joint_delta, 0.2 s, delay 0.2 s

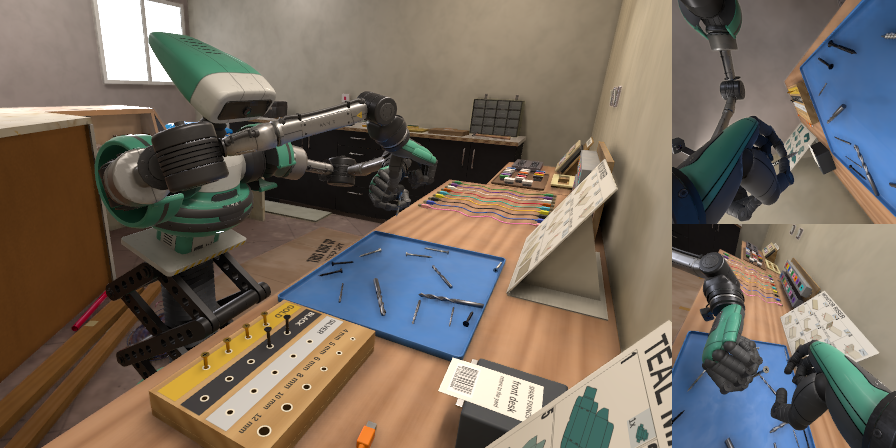R joints 125 20 -88 76 113 -58 -1, 579 93 214, -4 17 -98, 50 86 13, 12, tips 17 28 106, 17 67 108, 6 44 74, -10 40 66, -22 39 59. L joints 64 66 -38 114 128 -47 -125, 554 118 166, 78 -54 -33, 57 82 0, 0, tips 18 -37 106, 19 -53 108, 6 -44 65, -10 -42 57, -22 -41 52. Torso joints 136. Base. Camera 862 -737 426, -46 83 -32, 87 49 4

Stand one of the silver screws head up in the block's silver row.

R495496494531480532540501i500500500m500500500r500500500l500500500 L500500500500500500500501t500497499i501503498m500500500r499500500l501501501 B500500500
